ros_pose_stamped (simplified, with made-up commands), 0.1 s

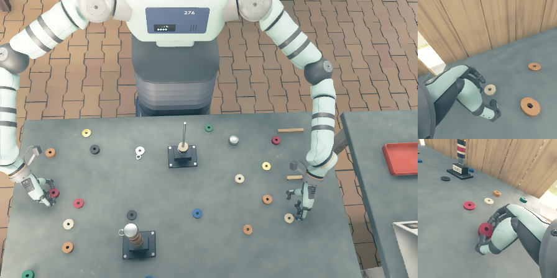R 541 -412 5, -8 46 -88, 98 18 0, 16, tips 14 18 91, 14 58 91, 5 37 59. L 644 345 39, 8 -46 -88, -99 -17 0, 29, tips 13 -11 91, 13 -68 91, 5 -36 62. Base. Camera 899 -54 1142, -42 13 -90, 9 99 10
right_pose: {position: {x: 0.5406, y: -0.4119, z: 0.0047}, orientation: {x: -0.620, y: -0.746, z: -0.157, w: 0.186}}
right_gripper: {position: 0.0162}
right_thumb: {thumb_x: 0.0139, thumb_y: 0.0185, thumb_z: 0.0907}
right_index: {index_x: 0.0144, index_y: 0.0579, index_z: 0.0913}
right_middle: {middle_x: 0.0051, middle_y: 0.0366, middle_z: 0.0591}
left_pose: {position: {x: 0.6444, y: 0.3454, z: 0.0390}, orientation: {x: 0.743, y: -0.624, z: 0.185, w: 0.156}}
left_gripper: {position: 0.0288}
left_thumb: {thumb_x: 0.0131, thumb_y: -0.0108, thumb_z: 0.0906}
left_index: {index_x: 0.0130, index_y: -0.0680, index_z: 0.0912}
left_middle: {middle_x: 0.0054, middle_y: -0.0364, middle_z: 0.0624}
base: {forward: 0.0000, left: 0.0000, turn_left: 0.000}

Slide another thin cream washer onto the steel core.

right_pose: {position: {x: 0.5405, y: -0.4104, z: 0.0248}, orientation: {x: -0.620, y: -0.746, z: -0.157, w: 0.186}}
right_gripper: {position: 0.0013}
right_thumb: {thumb_x: 0.0149, thumb_y: 0.0315, thumb_z: 0.0857}
right_index: {index_x: 0.0164, index_y: 0.0439, index_z: 0.0853}
right_middle: {middle_x: 0.0051, middle_y: 0.0366, middle_z: 0.0561}
left_pose: {position: {x: 0.6444, y: 0.3455, z: 0.0390}, orientation: {x: 0.743, y: -0.624, z: 0.185, w: 0.156}}
left_thumb: {thumb_x: 0.0125, thumb_y: -0.0108, thumb_z: 0.0901}
left_index: {index_x: 0.0130, index_y: -0.0684, index_z: 0.0911}
left_middle: {middle_x: 0.0054, middle_y: -0.0362, middle_z: 0.0618}
base: {forward: 0.0001, left: -0.0001, turn_left: 0.000}
